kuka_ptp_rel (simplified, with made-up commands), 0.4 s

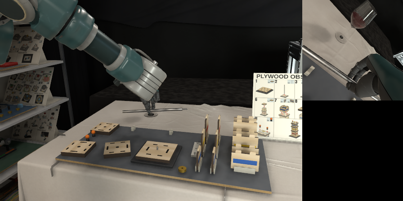R joints 42 30 -53 71 22 -53 35, 674 -190 126, 6 -12 -99, 100 4 5, 6, tips 15 39 125, 21 60 126, 3 60 125, -10 40 66, -21 39 59. Torso joints 799. Base. Camera -344 -565 498, 90 32 -29, 32 -95 -5

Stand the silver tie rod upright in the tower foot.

PTP_REL {A1 -3.09, A2 5.10, A3 -3.64, A4 13.53, A5 -14.11, A6 -6.40, A7 1.44}
GRIP(0.0)
